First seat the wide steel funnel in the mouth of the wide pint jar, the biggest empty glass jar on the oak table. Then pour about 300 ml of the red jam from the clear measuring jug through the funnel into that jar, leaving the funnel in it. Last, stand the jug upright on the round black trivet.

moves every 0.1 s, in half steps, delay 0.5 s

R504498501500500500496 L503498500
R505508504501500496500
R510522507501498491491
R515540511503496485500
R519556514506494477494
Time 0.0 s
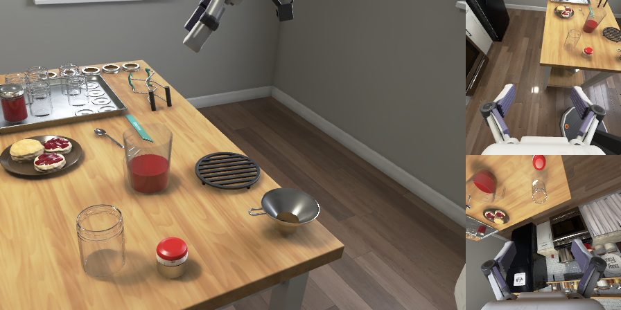C531 R487550422446583490508494400096e591484408 L466584297457564564583500555096e541502226

R523570516508494471500
R526584519509492467495
R529592521510492463500
R531594522511492461495
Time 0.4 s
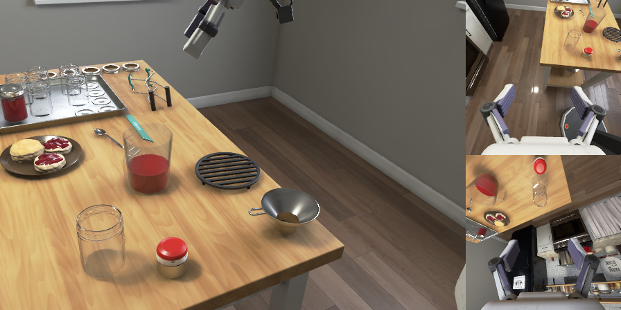C531 R489555423451587491509494401087e589485409 L466584297457564564583500555096e541502226

R531592522511492461500
R531592522511492461495
R531594522511492461500
R531594522511492461495
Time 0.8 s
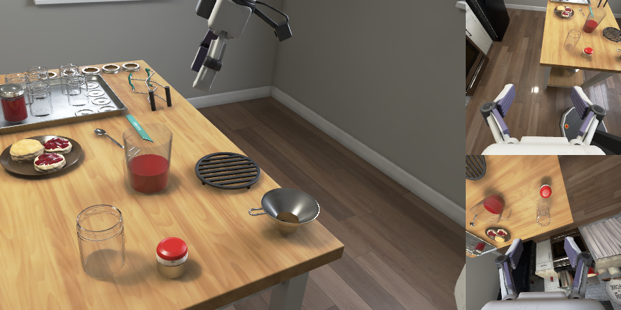C531 R493571426472596494513498401076e579489411 L466584297457564564583500555096e541502226

R531592522510492463500
R531590522510492463495
R531592522510490463500
R528592523511490464495
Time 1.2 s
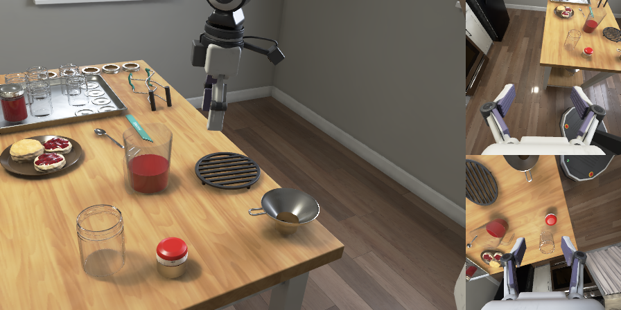C531 R499591431499600500519501402065e566496413 L466584297457564564583500555096e541502226

R530592524512492462500
R529590521512492462500
R528582520510492465500
R524572518507492470500
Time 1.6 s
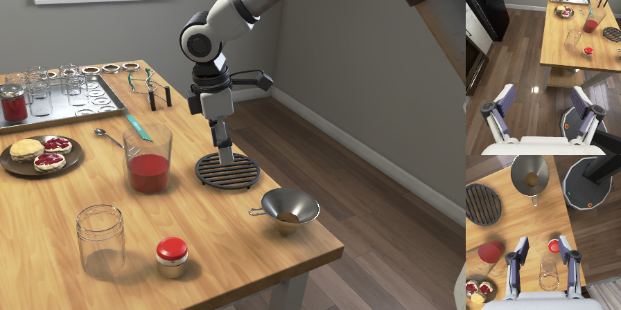C531 R504610435526596508525501403055e551508415 L466584297457564564583500555096e541502226

R521558515506494477500
R516544512506496482500
R511526508504496488500
R506512502
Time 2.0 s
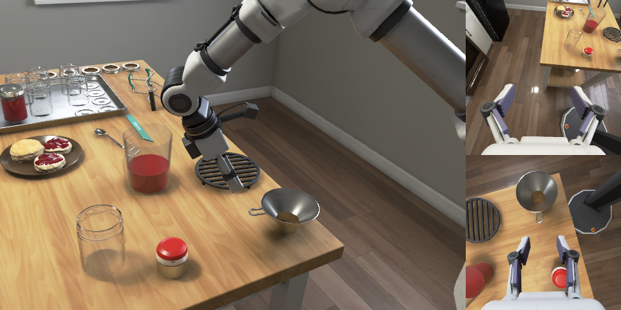C531 R510628440550585517531501405050e537526416 L466584297457564564583500555096e541502226

hold
hold
hold
hold
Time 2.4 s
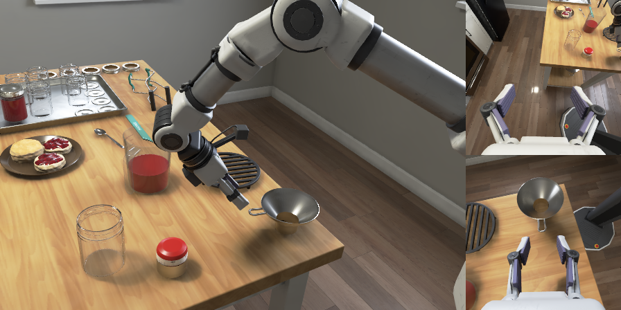C531 R513638442561577521534499406050e531537416 L466584297457564564583500555096e542502226

hold
R503498502
R505498504
hold
R504498501
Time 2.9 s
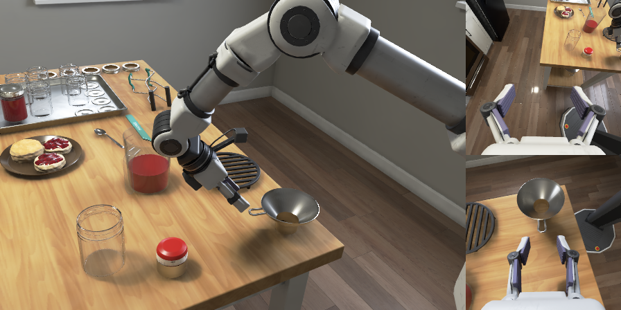C531 R513639442561577522534500406050e531538416 L466584297457564564583500555096e541502226

hold
hold
R510504503
R520512507500498500500
R530522509500496500500
